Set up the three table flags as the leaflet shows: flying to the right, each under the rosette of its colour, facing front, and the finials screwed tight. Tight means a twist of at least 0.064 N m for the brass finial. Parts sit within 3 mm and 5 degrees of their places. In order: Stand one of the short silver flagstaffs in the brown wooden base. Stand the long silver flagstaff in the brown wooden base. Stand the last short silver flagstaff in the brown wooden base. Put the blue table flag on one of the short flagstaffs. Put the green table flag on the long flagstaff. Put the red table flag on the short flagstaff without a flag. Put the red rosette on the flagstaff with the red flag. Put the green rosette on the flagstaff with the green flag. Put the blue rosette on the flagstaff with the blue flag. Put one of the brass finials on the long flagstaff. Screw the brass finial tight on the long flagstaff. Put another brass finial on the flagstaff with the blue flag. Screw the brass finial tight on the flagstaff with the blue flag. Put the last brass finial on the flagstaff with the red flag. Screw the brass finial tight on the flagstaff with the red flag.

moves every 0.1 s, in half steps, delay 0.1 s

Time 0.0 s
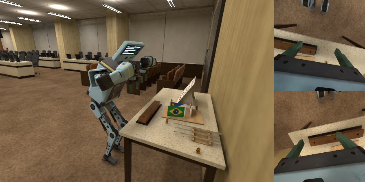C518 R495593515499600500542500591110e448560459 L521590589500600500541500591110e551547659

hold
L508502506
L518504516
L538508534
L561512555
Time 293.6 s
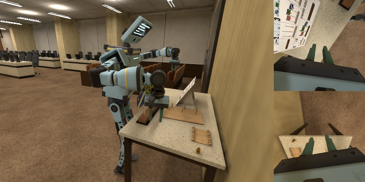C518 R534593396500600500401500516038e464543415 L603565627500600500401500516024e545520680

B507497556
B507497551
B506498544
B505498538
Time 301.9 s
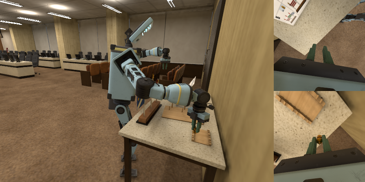C518 R588616418501600499558499418020e510555418 L587565655500600500400500490024e520520691

R483406578502430502500
R483404578502430502500
R483404578500430500500
R483404580500430500500
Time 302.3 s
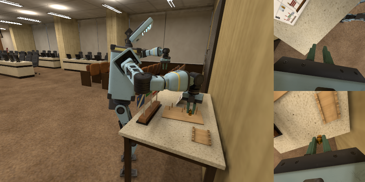C518 R584598433501600500588499452020e509550417 L587565655500600500400500490024e520520691

R483404580500430500500
R483404578500430500500
R483404578500430502500e540480510
R483404580500430502500e544462513
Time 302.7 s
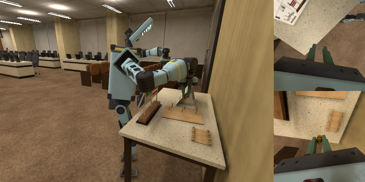C518 R579576452501600500600499509020e515546418 L587565655500600500400500490024e520520691

R483404578500430500500e546456515
R485412572500436500500e544454517
R487424566500442502500e540446516
R487424566500444502500e536436518
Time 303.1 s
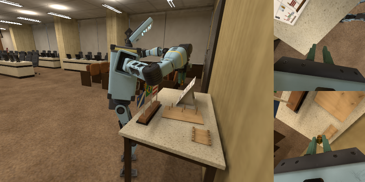C518 R576557467501600500584499554020e524536421 L587565655500600500400500490024e520520691

R483424572500438500500e536430522
R481434584500432500500e540434528
R479456594500432500500e540440534
R477480602500432500500e538442538
